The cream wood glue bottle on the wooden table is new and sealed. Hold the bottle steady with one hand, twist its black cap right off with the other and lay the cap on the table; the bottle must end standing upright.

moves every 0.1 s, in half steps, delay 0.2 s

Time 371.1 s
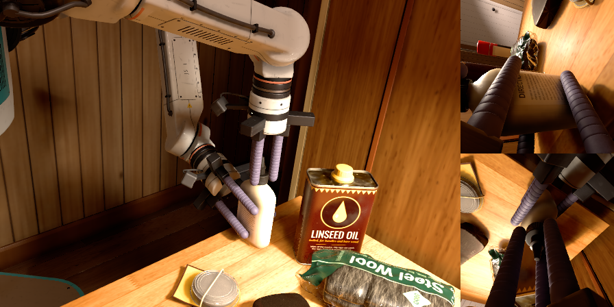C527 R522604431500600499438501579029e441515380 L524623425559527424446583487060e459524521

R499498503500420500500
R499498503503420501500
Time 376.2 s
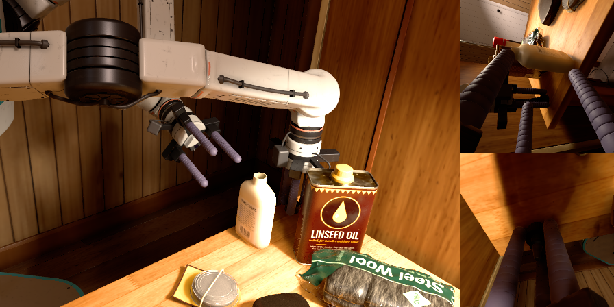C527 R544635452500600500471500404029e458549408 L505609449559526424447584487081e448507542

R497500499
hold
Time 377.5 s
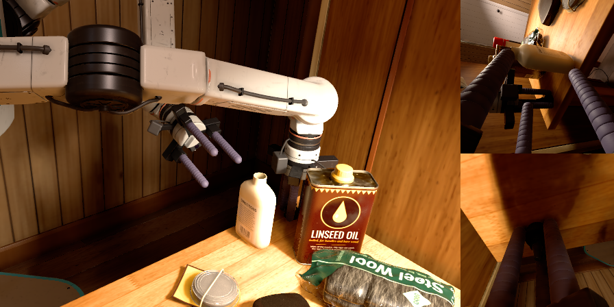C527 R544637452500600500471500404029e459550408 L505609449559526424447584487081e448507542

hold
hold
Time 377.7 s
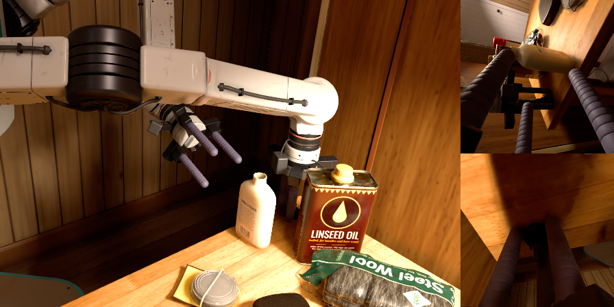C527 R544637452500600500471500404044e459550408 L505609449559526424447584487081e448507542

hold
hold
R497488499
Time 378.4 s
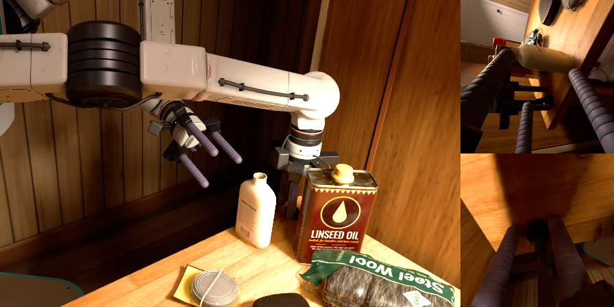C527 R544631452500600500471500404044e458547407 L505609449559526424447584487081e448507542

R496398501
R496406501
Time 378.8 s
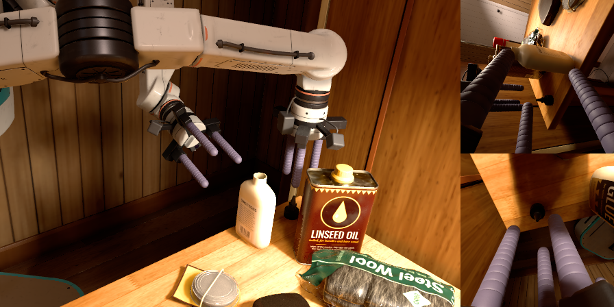C527 R544610452500600500471500404044e456537408 L505609449559526424447584487081e448507542

R497480499
R496496499
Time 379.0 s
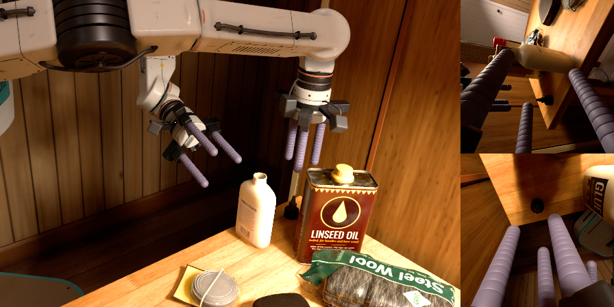C527 R544605452500600500471500404044e455535409 L505609449559526424447584487081e448507542

hold
hold
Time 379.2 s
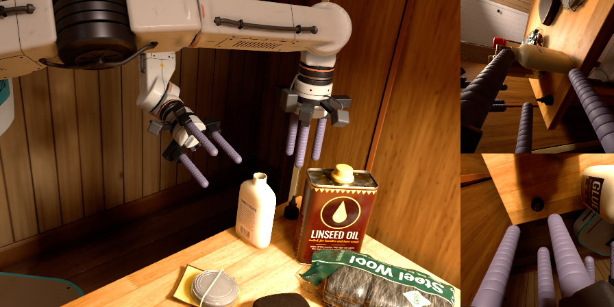C527 R544604452500600500471500404044e455534409 L505609449559526424447584487081e448507542

hold
R497498497
hold
R497498497
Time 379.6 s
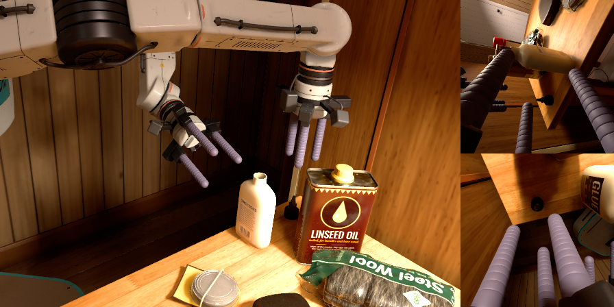C527 R544604452500600500471500404044e455534409 L505609449559526424447584487081e448507542

hold
hold
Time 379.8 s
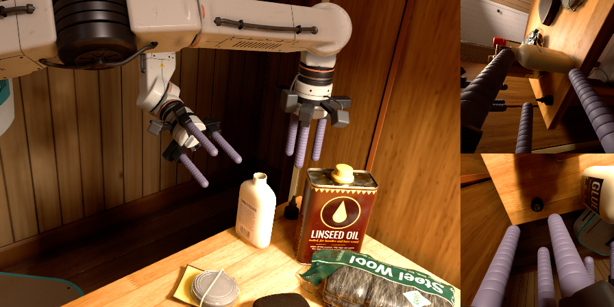C527 R544604452500600500471500404044e455534409 L505609449559526424447584487081e448507542

hold
hold
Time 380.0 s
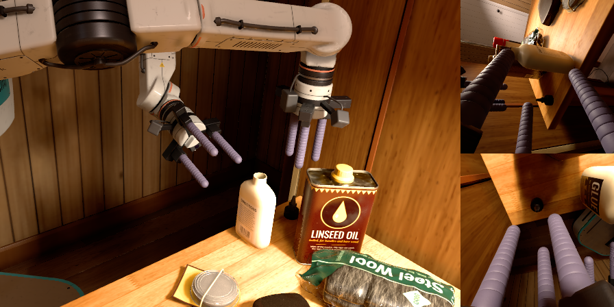C527 R544604452500600500471500404044e455534409 L505609449559526424447584487081e448507542

hold
hold
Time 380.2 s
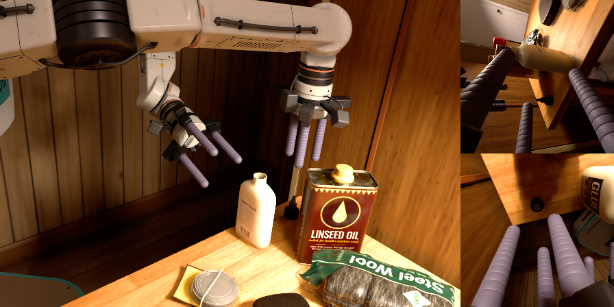C527 R544604452500600500471500404044e455534409 L505609449559526424447584487081e448507542

hold
hold
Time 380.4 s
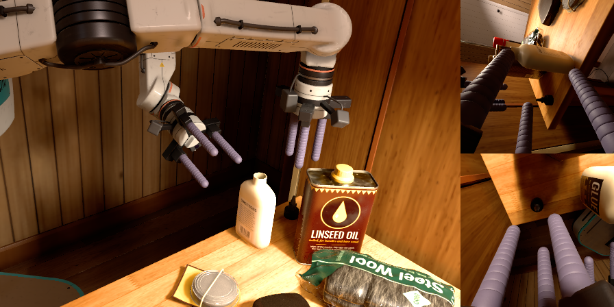C527 R544604452500600500471500404044e455534409 L505609449559526424447584487081e448507542

done
